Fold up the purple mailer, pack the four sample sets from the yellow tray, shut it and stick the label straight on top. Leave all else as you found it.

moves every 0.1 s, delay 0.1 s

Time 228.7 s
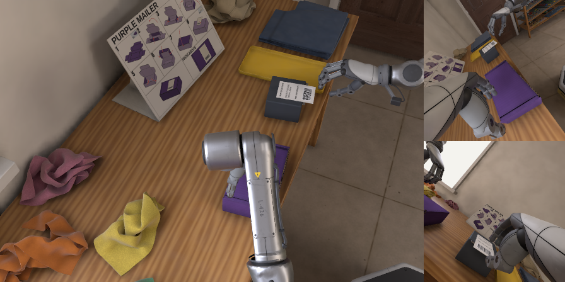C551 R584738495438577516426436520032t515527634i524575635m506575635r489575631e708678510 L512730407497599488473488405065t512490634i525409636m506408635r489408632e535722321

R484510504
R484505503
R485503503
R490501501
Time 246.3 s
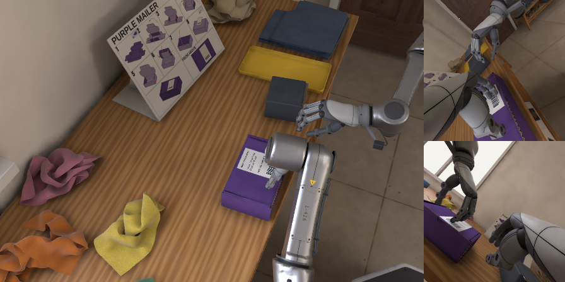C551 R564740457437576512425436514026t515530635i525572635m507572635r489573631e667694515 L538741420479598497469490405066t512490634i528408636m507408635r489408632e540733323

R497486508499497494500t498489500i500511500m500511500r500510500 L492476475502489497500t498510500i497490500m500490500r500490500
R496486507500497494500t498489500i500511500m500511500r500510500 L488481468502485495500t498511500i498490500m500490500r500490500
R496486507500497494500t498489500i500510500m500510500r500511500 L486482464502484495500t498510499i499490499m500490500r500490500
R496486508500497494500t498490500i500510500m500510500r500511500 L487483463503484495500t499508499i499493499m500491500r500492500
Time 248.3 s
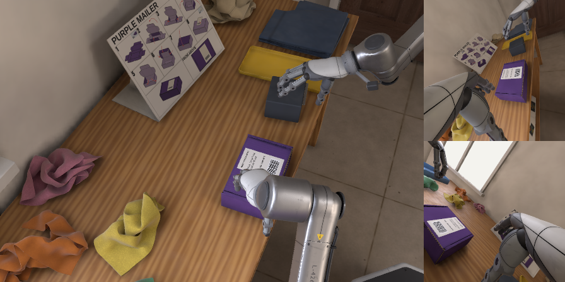C551 R559722470462593501407462503104t509490633i525613635m507612635r489613632e677663512 L523717380500600500531501405104t509510633i525388635m507387635r489387632e539723289

hold
hold
hold
hold
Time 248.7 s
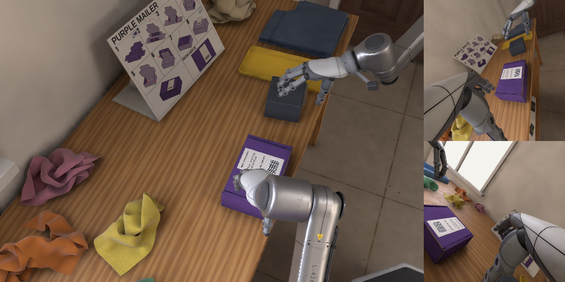C551 R559722470462593501407462503104t509490633i525613635m507612635r489613632e677664512 L523717380500600500531501405104t509510633i525388635m507387635r489387632e539723289

done
